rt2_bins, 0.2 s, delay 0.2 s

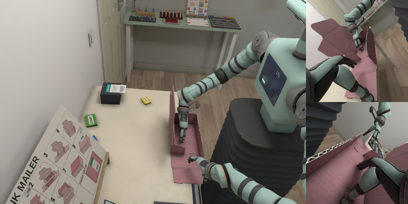R 375 -48 12, 8 3 -100, 1 100 3, 81, tips 12 -11 103, 18 89 104, 3 89 105. L 318 189 47, 7 -19 -98, -57 80 -20, 81, tips 13 10 103, 18 -89 104, 3 -90 105. Base. Camera 540 779 907, 0 -77 -64, -100 -4 6

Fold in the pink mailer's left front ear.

0 128 128 128 128 128 128 0 128 128 128 128 128 128 128 128 128 108 125 128 140 118 88 0 128 128 128 128 128 128 128 128 128 128 128 128
